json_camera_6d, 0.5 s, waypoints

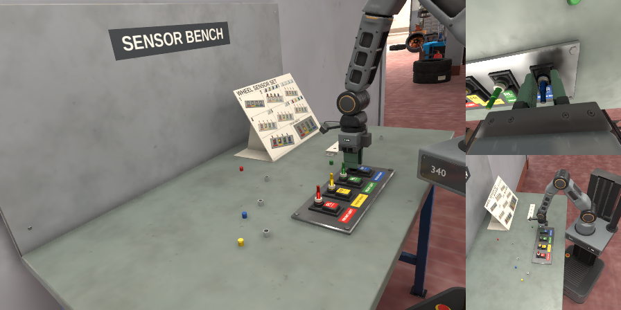R 368 21 942, 13 93 34, 64 -34 69, 27. Base. Camera 435, -13 -93 -34
{"arm": {"position": [0.368, 0.021, 0.942], "rotation": [-0.758, -0.123, 0.640, 0.638, -0.343, 0.690], "gripper": 0.027}, "base": [0.000, 0.000, 0.000]}

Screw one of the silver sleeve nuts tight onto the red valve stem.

{"arm": {"position": [0.350, -0.028, 0.924], "rotation": [-0.758, -0.131, 0.639, 0.638, -0.348, 0.687], "gripper": 0.030}, "base": [0.000, 0.000, 0.001]}
